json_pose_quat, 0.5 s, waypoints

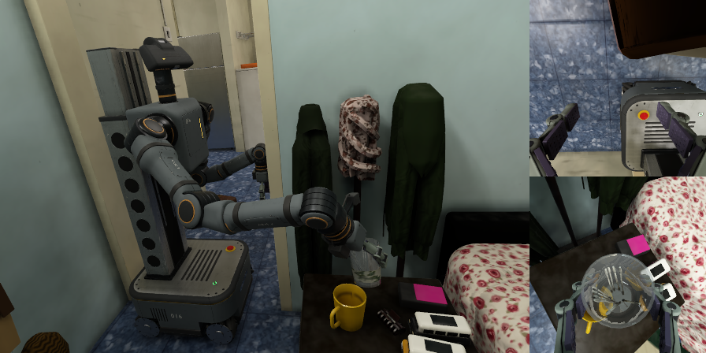R 684 -390 608, 47 38 -80, 81 -54 22, 66. L 322 217 470, 0 0 -100, 0 -100 0, 106. Camera 583 -977 1060, -19 91 -37, 98 17 -10
{"right": {"position": [0.684, -0.390, 0.608], "rotation": [0.047, -0.818, -0.478, -0.316], "gripper": 0.066}, "left": {"position": [0.322, 0.217, 0.470], "rotation": [0.001, -1.000, 0.000, 0.001], "gripper": 0.106}}

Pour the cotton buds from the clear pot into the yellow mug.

{"right": {"position": [0.688, -0.473, 0.564], "rotation": [-0.116, -0.762, -0.579, -0.267], "gripper": 0.048}, "left": {"rotation": [0.001, -1.000, 0.000, 0.000]}}
